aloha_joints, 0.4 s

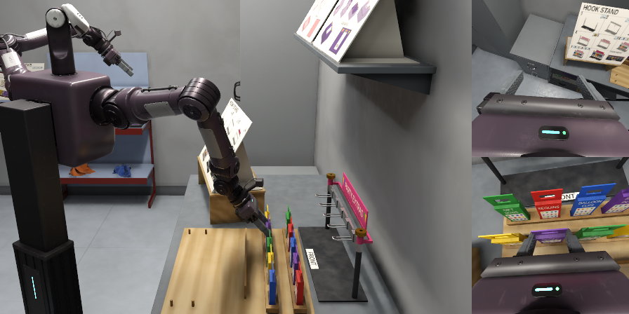R joints 22 107 -78 115 -15 -41 151, 297 -606 96, 31 -56 -77, -88 -48 0, 57. L joints 143 59 -121 97 -53 31 97, 587 220 510, 48 -50 -72, -72 -69 0, 110. Torso joints 851. Base. Camera -929 -1208 827, 81 48 -33, 51 -86 0
[2.499, 1.021, -2.120, 1.687, -0.933, 0.546, 1.692, 1.00, 0.378, 1.863, -1.354, 2.000, -0.263, -0.724, 2.635, 0.52, 0.851, 0.000, 0.000, 0.000]

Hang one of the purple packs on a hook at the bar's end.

[2.499, 1.021, -2.120, 1.687, -0.934, 0.546, 1.692, 1.00, 0.460, 2.078, -1.274, 2.088, -0.425, -0.572, 2.690, 0.49, 0.851, 0.000, 0.000, 0.000]
